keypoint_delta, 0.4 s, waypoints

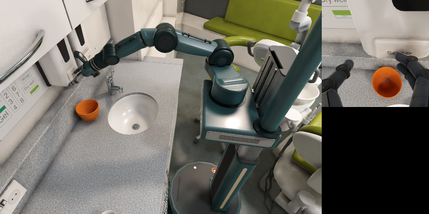R -395 529 725, -84 54 3, 4 1 100, 65, tips 0 -41 123, 10 36 122, -10 40 123. Camera 834, 0 70 71, 100 0 0

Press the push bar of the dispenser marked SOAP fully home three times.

R513502494500497492497496502t500500500i500509502m500500500
